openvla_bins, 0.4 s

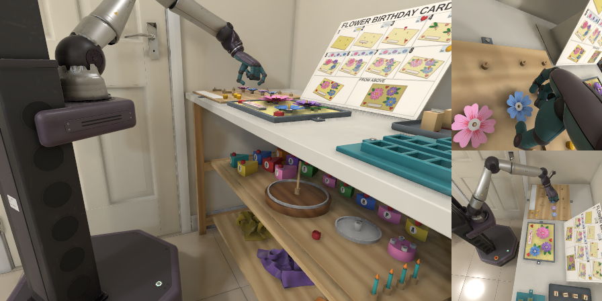R 107 -272 1076, 1 95 31, 92 12 -37, 35, tips 15 12 111, 15 81 112, 6 43 74, -10 40 66, -21 39 60. Base. Camera 901, 0 -95 -31

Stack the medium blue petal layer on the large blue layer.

129 128 127 128 128 128 96 128 128 128 128 128 128 128 128 128 128 128 128 128 128 128 128 128 128
